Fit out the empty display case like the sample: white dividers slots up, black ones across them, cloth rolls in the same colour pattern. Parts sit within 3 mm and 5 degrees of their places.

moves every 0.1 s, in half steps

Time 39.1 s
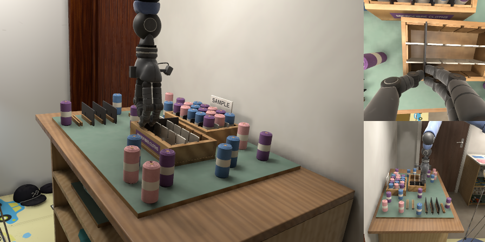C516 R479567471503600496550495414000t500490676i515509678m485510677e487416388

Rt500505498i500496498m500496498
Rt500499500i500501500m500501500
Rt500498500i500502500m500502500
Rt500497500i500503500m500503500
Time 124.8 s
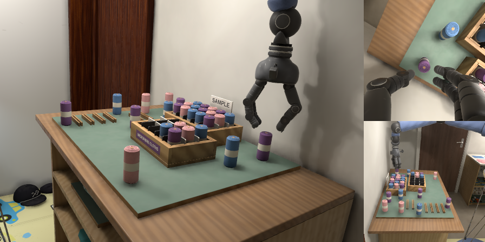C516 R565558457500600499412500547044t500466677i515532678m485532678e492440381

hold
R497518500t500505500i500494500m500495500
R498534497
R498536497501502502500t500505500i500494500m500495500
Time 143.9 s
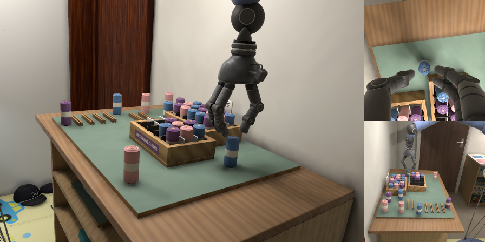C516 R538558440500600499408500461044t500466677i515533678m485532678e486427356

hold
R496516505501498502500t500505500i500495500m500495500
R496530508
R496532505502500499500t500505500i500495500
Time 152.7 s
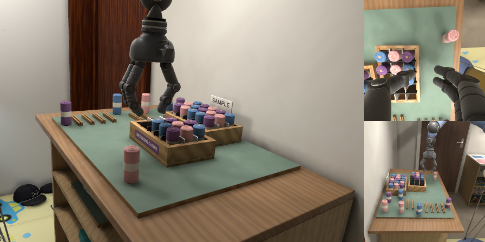C516 R483550440500600499408499462044t500466676i515532678m485532678e480418346

R485500417500586500500e465518399
R483500417500584497500e459516401
R482500412499580498500e454516400
R483504414499568498500e453520406
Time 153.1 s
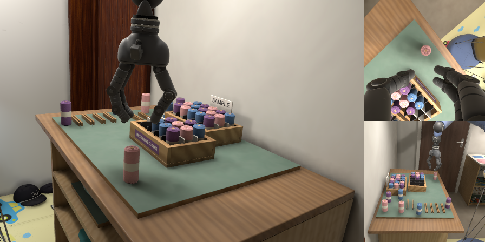C516 R480550420500600500403500523044t500466676i515532678m485532678e472422324

R488522435499542498500e466524431
R493540459497520500500e484526460
R494540482498508501500e494524482
R498528497e499514496
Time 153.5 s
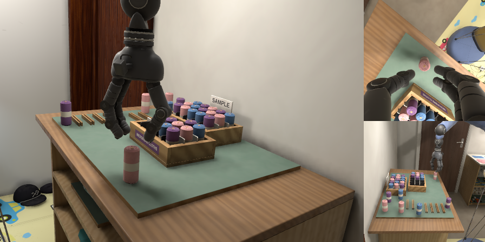C516 R479557412500600500408500538044t500466676i515532678m485532678e467428315

R496514501
hold
hold
R498500501
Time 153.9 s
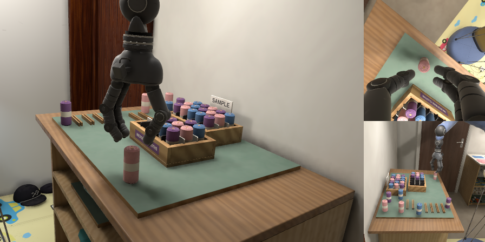C516 R479558412500600500407500538044t500466676i515532678m485532678e468429315

hold
hold
hold
hold
R500518500t500505500i500495500m500496500
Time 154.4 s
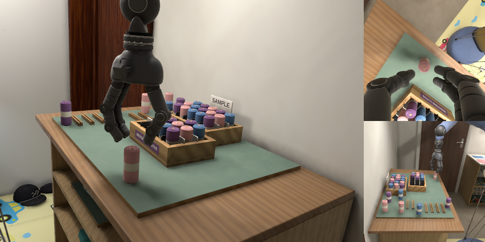C516 R479558412500600500407500538044t500466676i515532678m485532678e468429315

R499534498
R499536498t500505500i500495500m500496500
R497526500t500505500i500495500m500496500
R498514501t500505500i500495500m500496500
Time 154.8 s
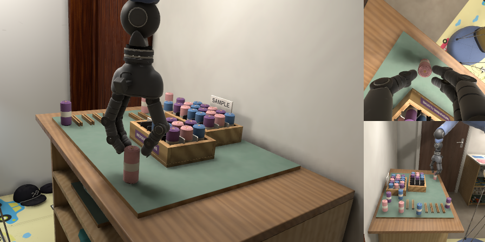C516 R479565411500600499407500538033t500472676i515527678m485528678e469433315

Rt500505500i500495500m500496500
Rt500499500i500499500m500496500
Rt500499500m500496500
Ri500500499m500496500
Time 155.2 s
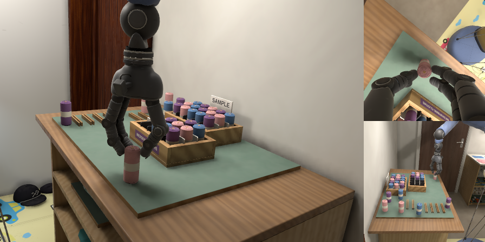C516 R479565411500600500407500538028t500473677i515525679m485523678e469434315

Rm500496501
Rm500496501
Rm500495500
Rm500494500
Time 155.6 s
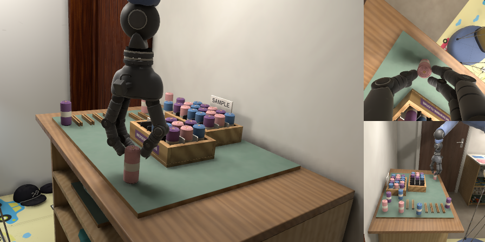C516 R479566411500600500407500538026t500473677i515526678m485518679e469434315

Rm500494500
Rm500494500
Rm500494500
Rm500494500
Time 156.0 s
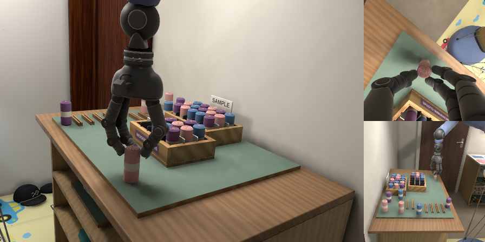C516 R479566411500600500407500538023t500473677i515526678m485511679e469434315

Rt500502499i500499500m500498499
Rt500506498i500496499m500497498
Rt500507498i500495499m500497498
Rt500503499i500496499m500500499
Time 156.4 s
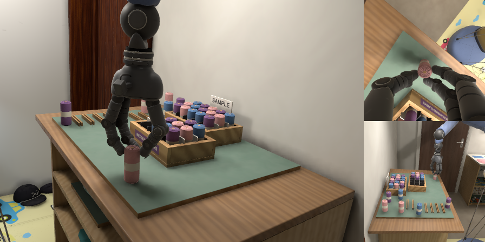C516 R479566411500600500407500538018t500476676i515526678m485508677e469434315

R497498502t500503500i500495499m500499500
R497482502t500504499i500494498m500499499
R498460501t500505499i500493498m500498499e485472486
R497436500e478458483
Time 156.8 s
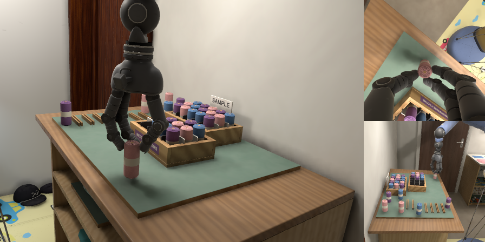C516 R479561412500600500407500538018t500476676i515525678m485507677e468431315

R498420504t500506498m500498499e478454486
R506420523498502501500i500492498e491454504
R518432543t500507498m500497499e508454531
R531456568498502501500t500508497i500491497m500497499e526462560
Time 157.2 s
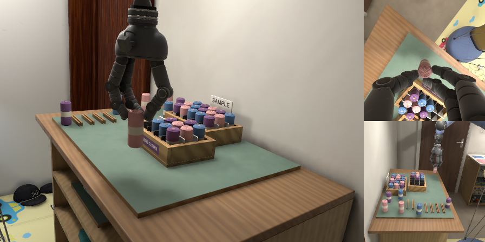C516 R481544416500600500408500539017t500476676i515525678m485506676e467421317

R539478585498504501500e538476578
R539488593498504501500i500490498e540482584
R538490591t500507498i500490497m500499500e537486587
R538488591499502498500e533486587
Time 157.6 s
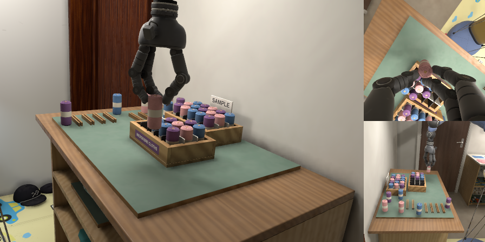C516 R490540436499600498409499541015t500477676i515526678m485505676e476416337

R539488590499504498500e529488585
R538488591500504500500e526492585
R538490591e523494584
R539490593500502500500e520494587
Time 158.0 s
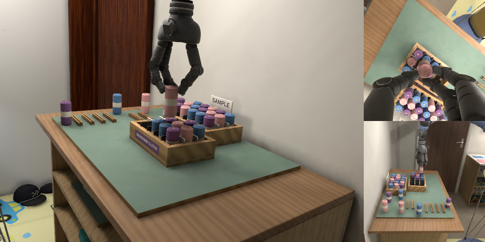C516 R499538456498600498410499543015t500477676i515526678m485505676e482414358

R538492588e516496584
R532502576
R523512557500502497500
R511522529
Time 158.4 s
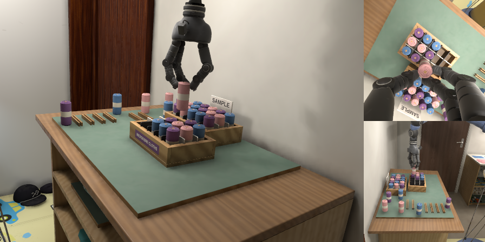C516 R507538473498600497410499544015t500477676i515526678m485505676e486415375

R501524509
R497516500
Ri500489497
hold
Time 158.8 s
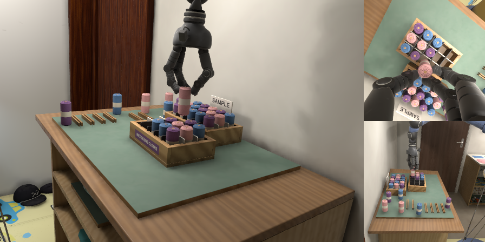C516 R507541473498600497410500544015t500477676i515526678m485505676e487417376

hold
hold
hold
hold
hold
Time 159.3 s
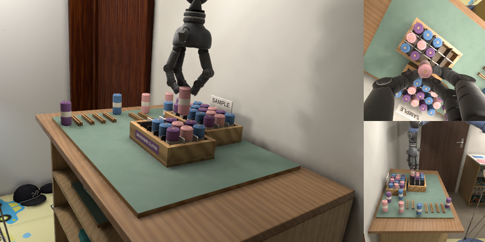C516 R507541474498600497410500544015t500477676i515526678m485505676e487417376

R502502496498500501500
R504504492
R501510494
R499518498
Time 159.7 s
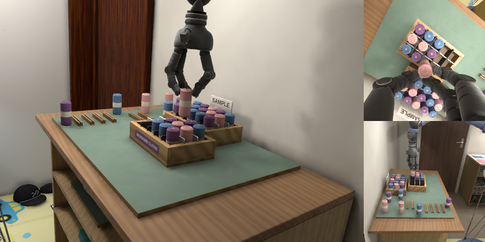C516 R508543472498600497410499544015t500477676i515526678m485505676e487418376

R497528500i500488497m500500501
R497536502
R497544502e506516508
R497548500e507522510
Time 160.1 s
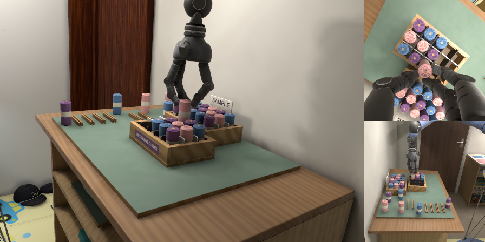C516 R508552472498600496410499544015t500477676i515525678m485505677e488422377

R498546501e507528507
R498546501
R497536500
R496528501
